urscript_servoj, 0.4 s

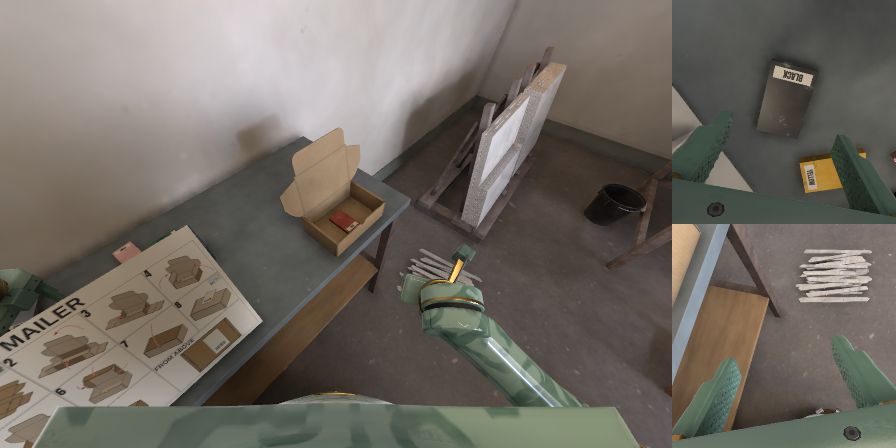R joints 2 26 -39 136 30 -123 102, 348 -191 150, 56 -17 -81, -31 -95 -1, 75. L joints 92 88 -128 80 114 -60 101, 293 626 103, 0 1 -100, 99 10 0, 82. Torso joints 427. Base. Head 0 52. Camera 114 0 658, 62 0 -78, 0 -100 0
servoj([0.0262, 0.4541, -0.6788, 2.3688, 0.5170, -2.1468, 1.7782]) # right
rq_move(80) # right
servoj([1.5982, 1.5331, -2.2294, 1.3918, 1.9876, -1.0426, 1.7672]) # left
rq_move(66) # left
set_torso([0.427])
set_base([0.000, 0.000, 0.0000])
set_head([0.0005, 0.9009])

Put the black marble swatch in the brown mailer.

servoj([0.0275, 0.4533, -0.6789, 2.3668, 0.5173, -2.1467, 1.7779]) # right
servoj([1.5449, 1.4876, -2.2534, 1.3518, 2.0136, -0.9546, 1.7232]) # left
set_base([0.000, 0.000, -0.0005])
set_head([-0.0006, 0.9013])
